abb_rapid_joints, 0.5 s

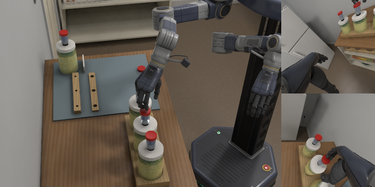R joints 5 97 -73 50 64 -75 32, 678 -2 1120, 1 0 -100, 98 21 1, 53, tips 15 12 124, 24 80 125, 6 81 125, -10 41 64, -22 40 58. L joints -59 81 55 137 -79 -98 -51, 355 238 1083, 0 0 -100, -94 -34 0, 96, tips 15 12 123, 21 -106 124, 4 -106 125, -13 -107 122, -28 -104 102. Torso joints 586. Base. Camera 1417 803 2158, -48 -56 -67, -76 65 0
T_ROB_R: MoveAbsJ [5.1,97.0,-73.3,49.7,64.4,-75.3,32.3], vmax, fine, tool0;
T_ROB_R: g_MoveTo 53.5;
T_ROB_R: Set_thumb [15.0,12.2,124.3];
T_ROB_R: Set_index [24.1,80.5,125.3];
T_ROB_R: Set_middle [6.1,81.0,125.1];
T_ROB_R: Set_ring [-9.9,41.3,64.0];
T_ROB_R: Set_little [-21.6,39.5,58.4];
T_ROB_L: MoveAbsJ [-58.6,81.2,55.3,137.2,-78.6,-98.5,-50.6], vmax, fine, tool0;
T_ROB_L: g_MoveTo 96.0;
T_ROB_L: Set_thumb [15.1,12.0,123.1];
T_ROB_L: Set_index [21.1,-105.7,124.2];
T_ROB_L: Set_middle [4.0,-106.2,125.3];
T_ROB_L: Set_ring [-12.5,-106.9,121.5];
T_ROB_L: Set_little [-28.1,-104.4,102.2];
Set_torso [586.2];
Set_base [0.0,0.0,0.0];

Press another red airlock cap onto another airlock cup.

T_ROB_R: MoveAbsJ [5.7,95.8,-75.0,50.7,64.8,-73.9,33.2], vmax, fine, tool0;
T_ROB_R: g_MoveTo 53.7;
T_ROB_R: Set_thumb [15.1,11.6,124.3];
T_ROB_R: Set_index [24.1,80.7,125.4];
T_ROB_R: Set_middle [6.0,81.0,125.1];
T_ROB_R: Set_ring [-9.9,40.2,65.5];
T_ROB_R: Set_little [-21.3,39.4,58.9];
T_ROB_L: MoveAbsJ [-58.6,80.9,55.9,137.0,-78.0,-98.2,-50.3], vmax, fine, tool0;
Set_torso [587.4];
Set_base [0.1,0.1,0.0];
